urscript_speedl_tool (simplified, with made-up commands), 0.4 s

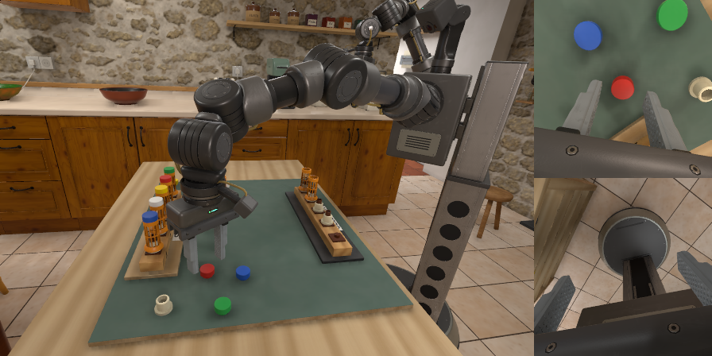R 362 78 1147, 0 100 0, 58 0 82, 110. L -92 324 400, 0 100 0, -71 0 -70, 45. Base. Camera 1222, 2 38 92, 100 -5 0

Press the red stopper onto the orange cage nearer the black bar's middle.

right: speedl(in_tool([0.000, 0.000, 0.000, 0.00, 0.00, 0.00]), a=5)
right: rq_move(0)
left: speedl(in_tool([-0.003, 0.000, 0.043, 0.00, 0.00, 0.00]), a=5)
left: rq_move(150)
set_base([0.000, 0.000, 0.000])
